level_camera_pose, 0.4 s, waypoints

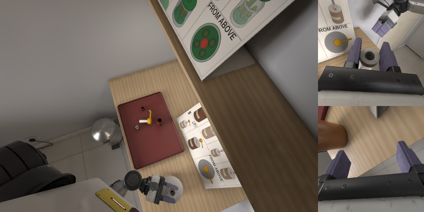R 269 780 -240, -27 74 61, 89 44 -13, 94. L 58 674 -124, 96 9 -28, -28 0 -96, 37. Base. Head 33 69. Camera 893, 0 93 36, 100 0 0
R567695190473574561589544487094 L515669219596509472472500404037 B500500500 E500500

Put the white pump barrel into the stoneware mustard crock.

L514680219595509472472500404000
